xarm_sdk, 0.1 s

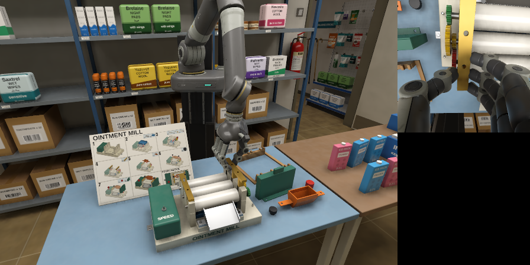R 518 208 194, 4 -4 -100, 42 -91 5, 14, tips 0 -20 175, 30 17 178, 0 17 178, -30 16 178. Base. Camera 1247 193 664, -89 -13 -43, -13 99 -3
arm.set_servo_cartesian([518.1, 208.5, 194.1, 176.9, -0.9, 24.6])
arm.set_gripper_position(76)
arm.move_thumb(0.0, -20.1, 175.4)
arm.move_index(30.3, 17.0, 178.2)
arm.move_middle(0.0, 16.8, 177.8)
arm.move_ring(-30.3, 16.5, 178.0)
base.move(0.0, 0.0, 0.0)

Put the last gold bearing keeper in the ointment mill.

arm.set_servo_cartesian([518.4, 207.7, 191.0, 177.0, -1.3, 24.7])
arm.set_gripper_position(2)
arm.move_thumb(0.0, 9.2, 160.5)
arm.move_index(30.3, -1.0, 170.2)
arm.move_middle(0.0, 1.2, 171.7)
arm.move_ring(-30.3, -1.2, 171.1)
